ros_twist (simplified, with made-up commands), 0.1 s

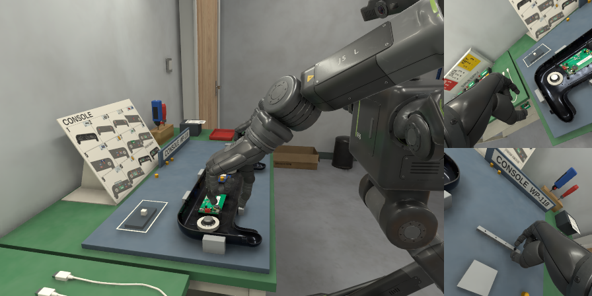R 462 -427 36, 3 0 -100, 100 -1 3, 6, tips 15 32 125, 16 62 126, 6 44 74, -9 40 66, -21 39 59. L 419 309 167, 0 0 -100, -100 0 0, 25, tips 15 -19 125, 15 -74 126, 7 -44 74, -10 -40 66, -21 -39 60. Base. Camera 354 758 428, 16 -93 -32, -98 -17 1

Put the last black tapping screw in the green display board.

right_twist: {linear: {x: 0.000, y: 0.000, z: 0.000}, angular: {x: 0.00, y: 0.00, z: 0.00}}
right_gripper: {position: 0.000}
right_thumb: {thumb_x: 0.000, thumb_y: 0.026, thumb_z: 0.000}
right_index: {index_x: 0.000, index_y: -0.030, index_z: 0.000}
right_middle: {middle_x: 0.000, middle_y: 0.000, middle_z: 0.000}
right_ring: {ring_x: 0.000, ring_y: 0.000, ring_z: 0.000}
right_little: {little_x: 0.000, little_y: 0.000, little_z: 0.000}
left_twist: {linear: {x: 0.000, y: 0.000, z: 0.000}, angular: {x: 0.00, y: 0.00, z: 0.00}}
left_gripper: {position: 0.025}
left_thumb: {thumb_x: 0.000, thumb_y: 0.000, thumb_z: 0.000}
left_index: {index_x: 0.000, index_y: 0.000, index_z: 0.000}
left_middle: {middle_x: 0.000, middle_y: 0.000, middle_z: 0.000}
left_ring: {ring_x: 0.000, ring_y: 0.000, ring_z: 0.000}
left_little: {little_x: 0.000, little_y: 0.000, little_z: 0.000}
cmd_vel: {linear: {x: 0.000, y: 0.000}, angular: {z: 0.00}}
